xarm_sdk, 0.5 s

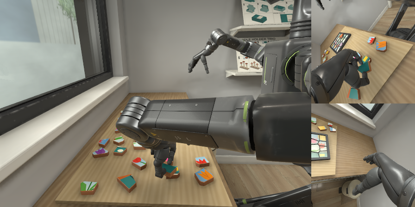R 392 -335 257, 0 0 -100, 97 -26 0, 96, tips 15 -12 123, 21 106 124, 4 106 125, -13 107 122, -28 104 102. L 378 375 68, 0 0 -100, 9 100 0, 15, tips 17 -25 107, 18 -66 108, 7 -44 68, -10 -40 61, -21 -41 54. Base. Camera 254 754 395, 35 -88 -31, -93 -36 -3
right.set_servo_cartesian([392.2, -334.8, 257.2, -179.8, 0.1, 74.9])
right.set_gripper_position(850)
right.move_thumb(14.9, -12.0, 123.1)
right.move_index(21.1, 105.6, 124.2)
right.move_middle(3.9, 106.3, 125.3)
right.move_ring(-12.5, 106.7, 121.6)
right.move_little(-28.1, 104.4, 102.2)
left.set_servo_cartesian([378.3, 374.9, 68.5, 179.9, 0.0, 175.0])
left.set_gripper_position(130)
left.move_thumb(17.3, -25.3, 107.0)
left.move_index(17.7, -66.5, 108.4)
left.move_middle(6.5, -43.7, 68.3)
left.move_ring(-9.6, -40.0, 60.6)
left.move_little(-20.8, -40.5, 54.5)
base.move(0.0, 0.0, 0.0)

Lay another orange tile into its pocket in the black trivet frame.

right.set_servo_cartesian([392.9, -335.3, 256.2, -179.7, 0.1, 74.9])
left.set_servo_cartesian([400.5, 245.3, 85.3, 179.7, 0.0, 157.0])
left.set_gripper_position(2)
left.move_thumb(17.3, -29.7, 105.3)
left.move_index(18.7, -60.6, 105.3)
left.move_middle(6.6, -43.7, 64.0)
left.move_ring(-9.5, -40.9, 57.2)
left.move_little(-21.3, -41.7, 51.6)
base.move(-0.1, -0.1, 0.0)
